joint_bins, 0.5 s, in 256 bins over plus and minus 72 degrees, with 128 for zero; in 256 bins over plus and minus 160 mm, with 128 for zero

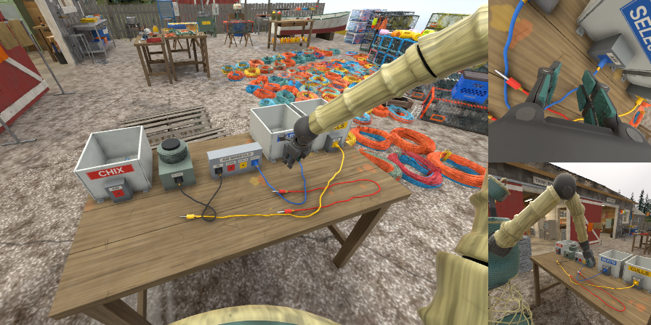R joints 141 34 12 114 -94 -30 36, 757 -352 939, 41 -8 -91, 45 -85 27, 40. Torso joints 632. Base. Head -11 40. Camera 133 -17 1490, 75 -15 -64, -19 -98 0

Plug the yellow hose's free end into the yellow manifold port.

126 115 139 140 119 129 122 91 128 128 128 128 128 128
